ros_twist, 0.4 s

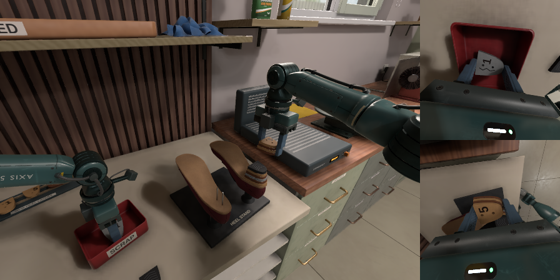R 611 -182 1008, -1 0 -100, -79 -61 0, 55. L 446 264 849, -1 0 -100, -78 -62 1, 57. Base. Head 0 30. Camera 120 0 1316, 87 0 -50, 0 -100 0

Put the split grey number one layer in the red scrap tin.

right_twist: {linear: {x: 0.000, y: 0.000, z: 0.000}, angular: {x: 0.00, y: 0.00, z: 0.00}}
right_gripper: {position: 0.049}
left_twist: {linear: {x: 0.000, y: 0.000, z: -0.019}, angular: {x: 0.00, y: 0.01, z: 0.00}}
left_gripper: {position: 0.072}
cmd_vel: {linear: {x: 0.000, y: 0.000}, angular: {z: 0.000}}
head: {pan: 0.00, tilt: 0.00}
